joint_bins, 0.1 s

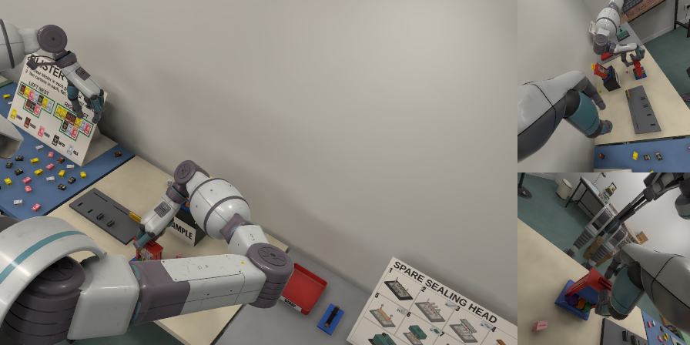R joints 78 31 -88 94 117 -91 -121, 486 -18 111, -16 24 -96, -98 5 17, 17, tips 23 32 134, 26 83 135, 9 55 78. L joints 92 71 -79 100 115 -67 -51, 621 357 327, -1 0 -100, -26 96 0, 17, tips 22 -32 153, 23 -84 155, 9 -55 93. Torso joints 547. Base. Camera -224 -643 1274, 69 30 -66, 53 -83 17

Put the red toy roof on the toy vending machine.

128 128 128 129 127 129 128 4 128 128 128 128 128 128 128 128 128 128 128 128 128 128 128 128 35 128 128 128 128 128 128 128 128 128 128 128 128 128
